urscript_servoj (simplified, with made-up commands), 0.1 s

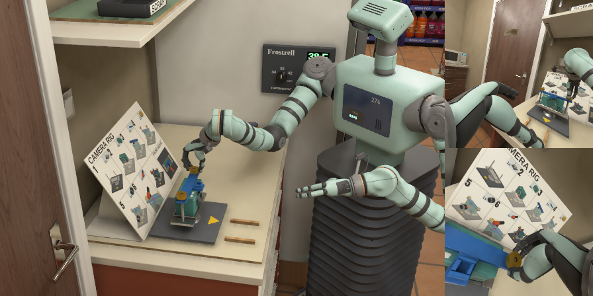R joints 62 1 9 73 24 -151 123, 601 -235 162, 0 0 -100, 33 -94 0, 24, tips 8 21 104, 19 58 105, 3 57 105. L joints 12 31 -16 135 45 -56 85, 434 88 183, 26 -86 -45, -95 -16 -25, 81, tips 13 10 103, 18 -89 104, 3 -89 105. Torso joints 280. Base. Camera 1340 871 952, -54 -70 -48, -79 61 -1
right: servoj([1.0802, 0.0181, 0.1485, 1.2716, 0.4140, -2.6403, 2.1455])
right: rq_move(180)
right: set_thumb([0.008, 0.021, 0.104])
right: set_index([0.019, 0.058, 0.105])
right: set_middle([0.003, 0.057, 0.105])
left: servoj([0.2063, 0.5496, -0.2740, 2.3634, 0.7880, -0.9720, 1.4768])
left: rq_move(0)
left: set_thumb([0.013, 0.010, 0.103])
left: set_index([0.018, -0.089, 0.104])
left: set_middle([0.003, -0.089, 0.105])
set_torso([0.280])
set_base([0.000, 0.000, 0.0000])

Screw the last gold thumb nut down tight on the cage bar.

right: servoj([1.1082, 0.0055, 0.1803, 1.2783, 0.4045, -2.6748, 2.1391])
right: rq_move(153)
right: set_thumb([0.009, 0.014, 0.104])
right: set_index([0.019, 0.064, 0.105])
right: set_middle([0.003, 0.063, 0.105])
left: servoj([0.2059, 0.5496, -0.2739, 2.3642, 0.7879, -0.9721, 1.4770])
set_base([0.000, 0.000, -0.0001])
